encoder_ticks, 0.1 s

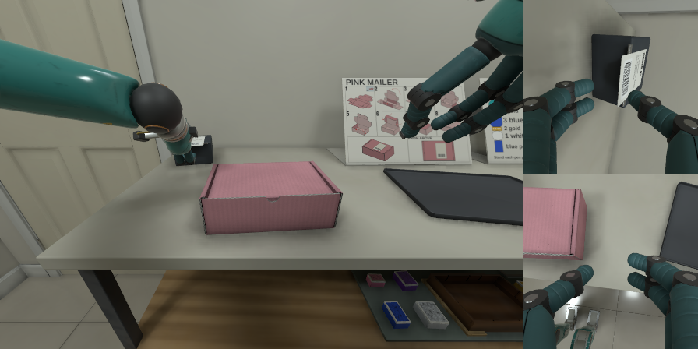R joints 92 85 -74 139 -112 71 -18, 436 -214 1011, 52 7 -85, 17 -99 2, 36, tips 0 -27 146, 12 26 147, -12 26 147. L joints 80 47 -80 85 -163 64 95, 703 206 907, 84 19 -50, 49 11 87, 36, tips 0 27 145, 12 -26 147, -12 -25 147. Torso joints 470. Base. Head 0 25. Camera 200 0 1054, 91 0 -42, 0 -100 0
3099,3012,1209,3625,773,2853,1841,36,0,-27,146,12,26,147,-12,26,147,2953,2582,1140,3019,191,2774,3126,36,0,27,145,12,-26,147,-12,-25,147,470,0,0,2048,2047,2331

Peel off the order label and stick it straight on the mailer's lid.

3099,3013,1209,3625,773,2853,1841,37,0,-27,146,12,26,147,-12,26,147,2957,2551,1143,2931,200,2720,3101,36,0,27,146,12,-26,147,-12,-26,147,470,0,0,2048,2047,2331
